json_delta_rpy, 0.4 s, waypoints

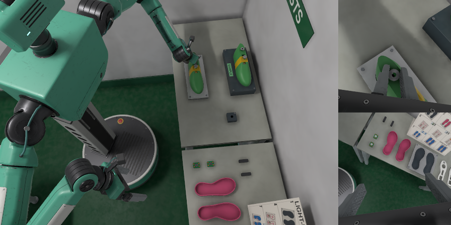R 442 -274 1327, 49 19 -85, 79 -50 34, 110. L 395 550 909, 20 57 -80, 94 -33 -1, 20. Base. Camera 635 -333 2203, -18 35 -92, 93 35 -5

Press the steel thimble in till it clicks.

{"right": {"position": {"x": -1.1, "y": -1.4, "z": 0.4}, "rotation": {"roll": 0.0, "pitch": -0.1, "yaw": 0.0}}, "left": {"rotation": {"roll": -0.6, "pitch": -0.5, "yaw": -0.1}, "grip": 0.00}}
